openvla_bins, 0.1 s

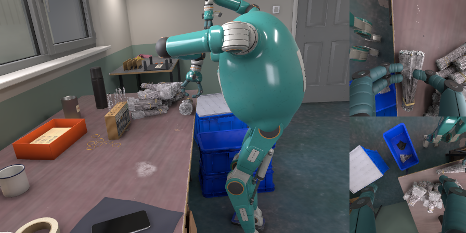R 225 -524 1728, 8 93 35, -34 36 -87, 126, tips 0 -75 146, 12 74 147, -12 74 147. L 86 -107 1499, -19 96 18, -97 -21 11, 18, tips 0 18 129, 12 -17 131, -12 -17 131. Base. Camera 1273, -8 -93 -35

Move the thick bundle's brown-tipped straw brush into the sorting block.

128 128 128 128 128 128 255 128 128 128 128 128 128 128 128 128 128 128 128 128 128 128 36 128 128 128 128 128 128 128 128 128 128 128 128
